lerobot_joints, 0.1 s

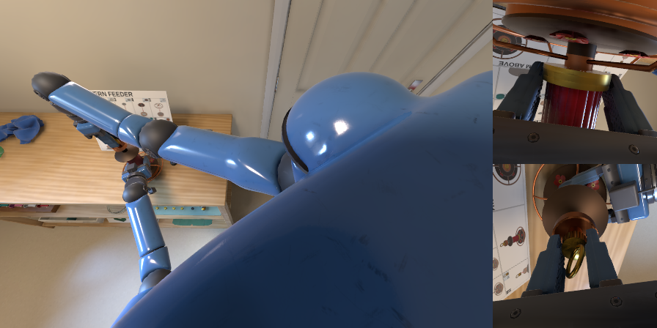R joints -19 71 36 0 -107 -40, 712 7 1090, 0 0 -100, -86 51 0, 26. L joints -18 16 83 0 -31 0, 710 7 929, 88 -29 -38, 32 95 0, 65. Torso joints 674. Base. Camera 76 -49 1584, 35 -37 -86, -73 -68 0
{"right_j1.pos": -19.4, "right_j2.pos": 71.1, "right_j3.pos": 36.0, "right_j4.pos": -0.1, "right_j5.pos": -107.1, "right_j6.pos": -39.8, "right_grip.pos": 28, "left_j1.pos": -18.3, "left_j2.pos": 16.4, "left_j3.pos": 82.5, "left_j4.pos": 0.1, "left_j5.pos": -31.0, "left_j6.pos": -0.2, "left_grip.pos": 69, "t1.pos": 674.4, "forward.pos": 0.0, "left.pos": 0.0, "turn_left.pos": 0.0}

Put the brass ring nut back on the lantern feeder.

{"right_j1.pos": -19.4, "right_j2.pos": 71.2, "right_j3.pos": 35.4, "right_j4.pos": -0.1, "right_j5.pos": -106.7, "right_j6.pos": -12.9, "right_grip.pos": 16, "left_j1.pos": -18.3, "left_j2.pos": 16.4, "left_j3.pos": 82.5, "left_j4.pos": 0.0, "left_j5.pos": -30.8, "left_j6.pos": -0.3, "left_grip.pos": 57, "t1.pos": 674.3, "forward.pos": 0.0, "left.pos": 0.0, "turn_left.pos": 0.0}
